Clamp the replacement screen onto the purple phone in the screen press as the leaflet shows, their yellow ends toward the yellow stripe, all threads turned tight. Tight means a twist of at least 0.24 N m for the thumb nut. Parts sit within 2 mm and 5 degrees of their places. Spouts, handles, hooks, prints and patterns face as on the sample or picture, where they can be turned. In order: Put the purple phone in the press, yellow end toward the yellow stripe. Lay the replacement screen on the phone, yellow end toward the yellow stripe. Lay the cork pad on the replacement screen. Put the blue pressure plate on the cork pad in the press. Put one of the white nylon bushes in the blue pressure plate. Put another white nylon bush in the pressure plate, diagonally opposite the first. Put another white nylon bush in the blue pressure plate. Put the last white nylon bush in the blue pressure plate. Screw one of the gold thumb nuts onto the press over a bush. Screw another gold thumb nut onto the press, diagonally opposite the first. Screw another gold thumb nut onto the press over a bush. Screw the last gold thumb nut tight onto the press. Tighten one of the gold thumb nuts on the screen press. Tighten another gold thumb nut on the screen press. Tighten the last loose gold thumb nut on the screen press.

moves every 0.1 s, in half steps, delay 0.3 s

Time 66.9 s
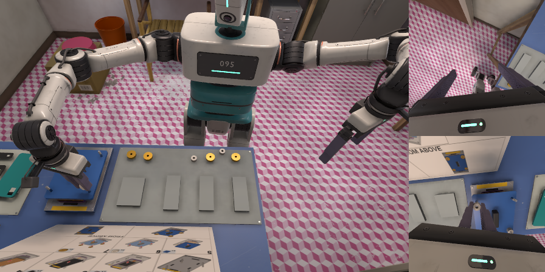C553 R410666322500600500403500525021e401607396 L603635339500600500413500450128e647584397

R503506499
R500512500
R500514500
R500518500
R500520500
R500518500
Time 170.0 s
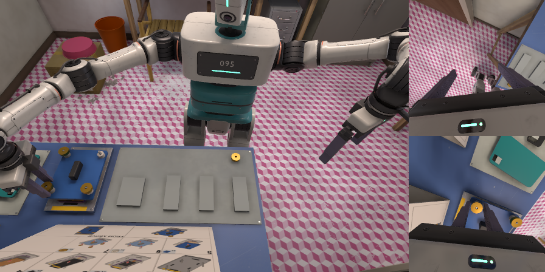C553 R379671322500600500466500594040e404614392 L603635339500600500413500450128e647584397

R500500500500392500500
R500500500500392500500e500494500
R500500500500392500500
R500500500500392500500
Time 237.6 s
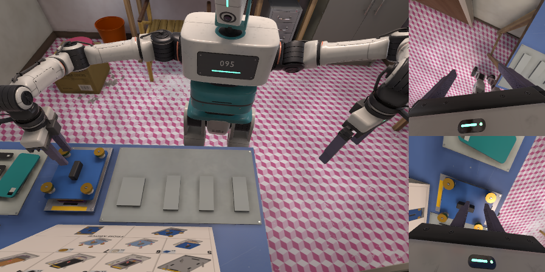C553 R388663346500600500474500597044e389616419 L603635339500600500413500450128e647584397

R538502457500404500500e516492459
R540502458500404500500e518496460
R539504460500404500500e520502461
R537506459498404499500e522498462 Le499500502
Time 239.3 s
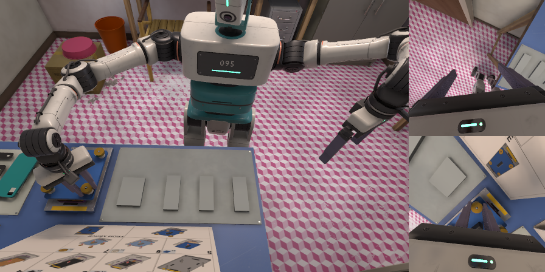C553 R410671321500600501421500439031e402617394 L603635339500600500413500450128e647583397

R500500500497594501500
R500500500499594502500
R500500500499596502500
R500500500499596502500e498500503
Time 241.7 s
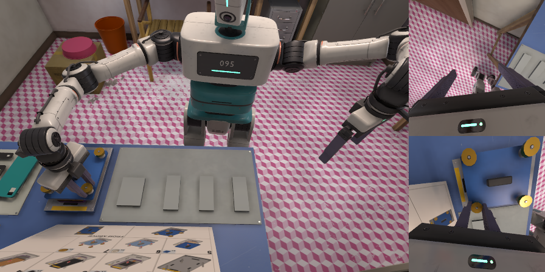C553 R410671322500600500529500596031e402620394 L603634339500600500413500450128e647584397

hold
R500500500
hold
hold
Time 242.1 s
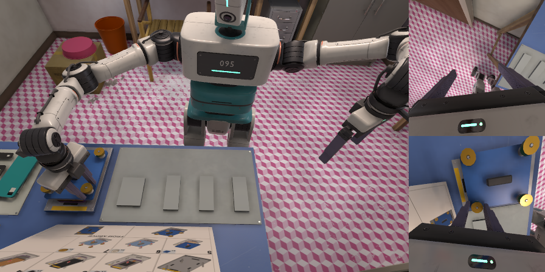C553 R410671321500600500531500595044e402620394 L603635339500600500413500450128e647584397

hold
R497488501500494500500
R495476502500486500500
R484470500500460500500e498478499
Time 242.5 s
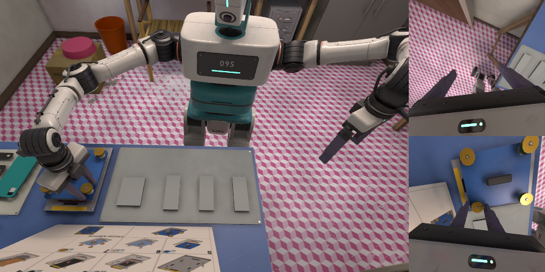C553 R410671321500600500533500595044e402620394 L603635339500600500413500450128e647584397

R473472499500434500500
R462476499500420500500
R458484502500416500500
R456492501500412500500
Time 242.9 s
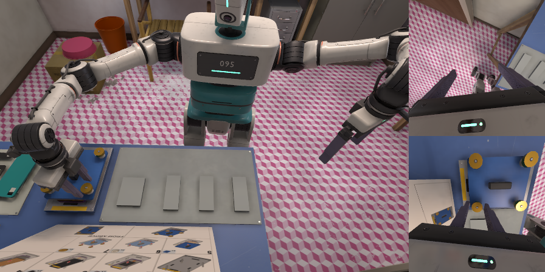C553 R408667321500600500511500599044e402617394 L603635339500600500413500450128e647584397

R454496500500412500500
R454498500500412500500
R454498500499412502500e501488498
R454500500499410502500e502484497
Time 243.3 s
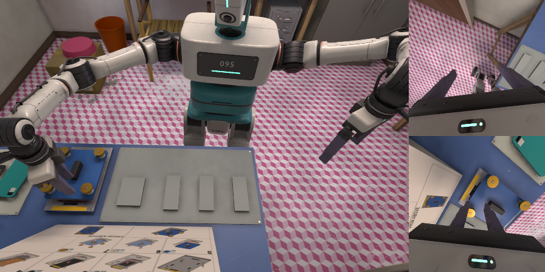C553 R399664321501600500450500587044e402615394 L603635339500600500413500450128e647584397

R454502500499410502500
R456506501500412500500
R457510499500416500500
R463520500499430502500
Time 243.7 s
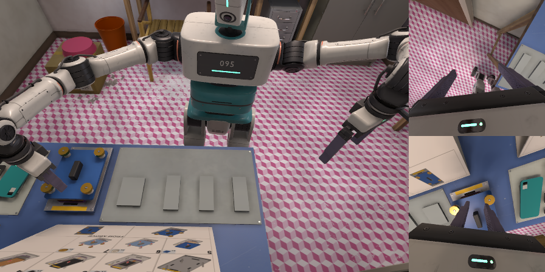C553 R389663321501600500407501537044e402612394 L603634339500600500413500451128e647584397

R472528500499450502500
R484532500499474502500
R496528500499492502481
R500516500
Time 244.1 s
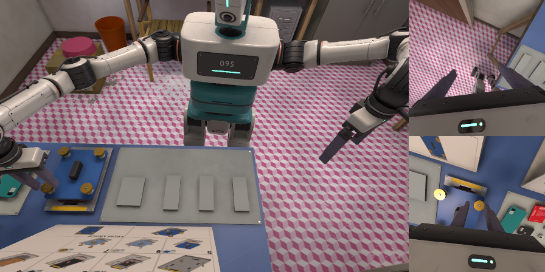C553 R380667322501600500402501482044e404612392 L603635339500600500413500450128e647584397

hold
hold
hold
hold
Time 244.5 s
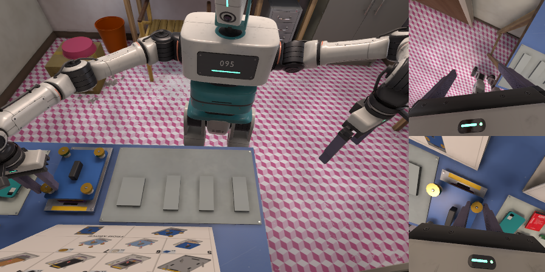C553 R379671322500600500403500475032e403615392 L603635339500600500413500450128e647584397

hold
R500500500500500500490
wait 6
R500500500500542500500
R500500500500584500500
R500500500500598500500
R500500500500598500500e504496497
R500500500500600500500
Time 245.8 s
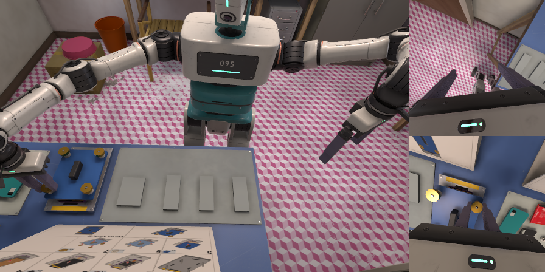C553 R379671322500600500400500496031e403615392 L603635339500600500413500450128e647583397

R500500500500600500500
R500500500500600500500
R500500500500600500500
R500500500500600500500e502496497 Le499500502
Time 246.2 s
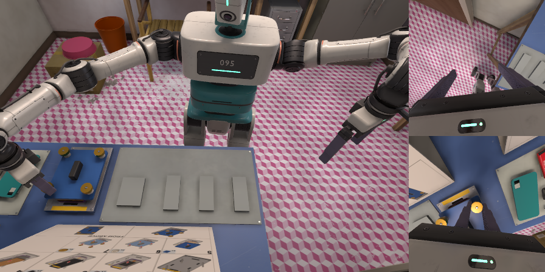C553 R379671322500600500424500565031e403615392 L603635339500600500413500451128e647583397

R500500500500600500500
R500500500500600500500
R500500500500598500500
R500500500500572500500
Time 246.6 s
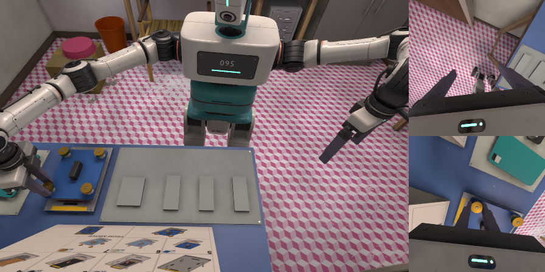C553 R379671322500600500487500599031e404615392 L603635339500600500413500450128e647583398

R500500500500542500500
R498500499500522500500
hold
hold
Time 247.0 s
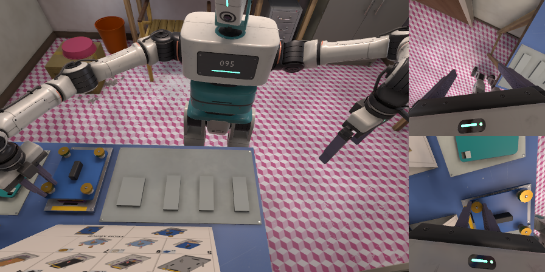C553 R379671322500600500541500591031e404616392 L603635339500600500413500450128e647583398

R500500500500508500513
hold
hold
hold
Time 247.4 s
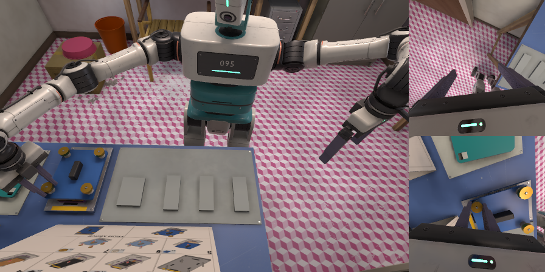C553 R379671322500600500545500590031e404616391 L603635339500600500413500450128e647583398

hold
hold
hold
hold
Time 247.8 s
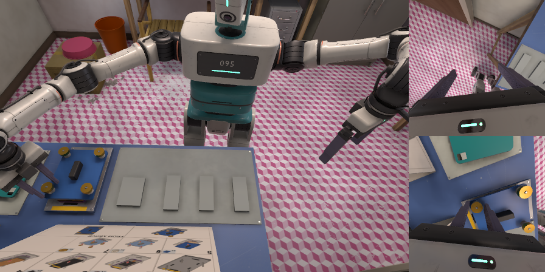C553 R379671322500600500547500588044e404616392 L603635339500600500413500451128e647583398

R500486500
R504468500
R519454504
R535448511
R558454519e478486531
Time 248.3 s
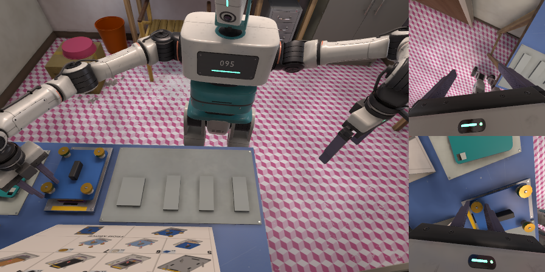C553 R379670322500600500547500588044e404615391 L603635339500600500413500450128e647583398

R579462523e477494533
R594474528e482506524
R603484528e487510520
R609494531e489498515
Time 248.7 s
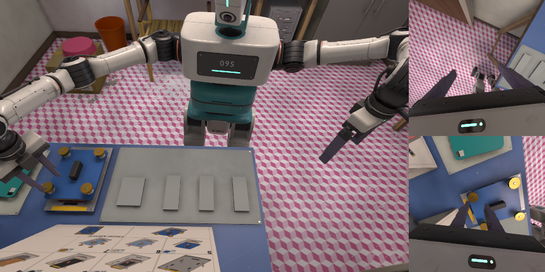C553 R387660324499600500547501588044e401612395 L603635339500600500413500450128e647583398

R609498531e493494512 Le503506499
R610502532e499498502
R609504531e503496495
R605506529e507486492
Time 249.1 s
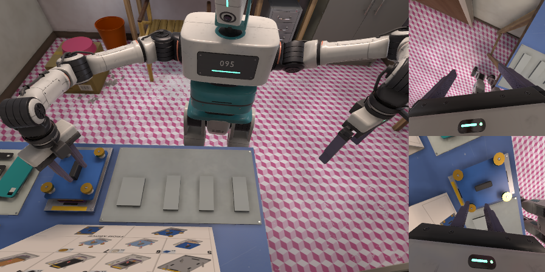C553 R408656330499600500547501588044e398613400 L603635339500600500413500451128e647583398

R597510527
R572512520
R543512508
R519510504
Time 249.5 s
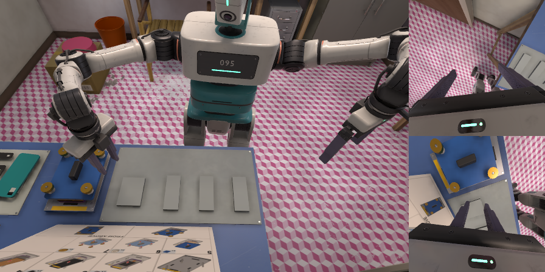C553 R431657336499600500547501588044e398611400 L603635339500600500413500450128e647584397

R506504501
hold
hold
hold
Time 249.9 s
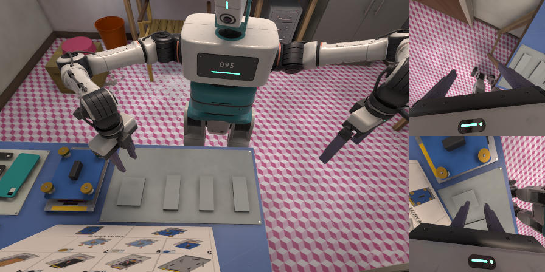C553 R442659339499600500547500588044e400612397 L603634339500600500413500451128e647585397

hold
hold
hold
hold
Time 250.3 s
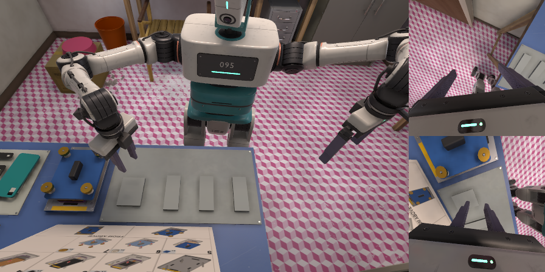C553 R442659339500600500547500588044e400612397 L603635339500600500413500450128e647585397

hold
hold
hold
hold
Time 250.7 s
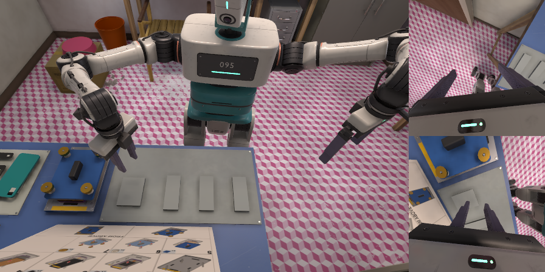C553 R442659339500600500547500588044e400612397 L603635339500600500413500450128e647585397

done
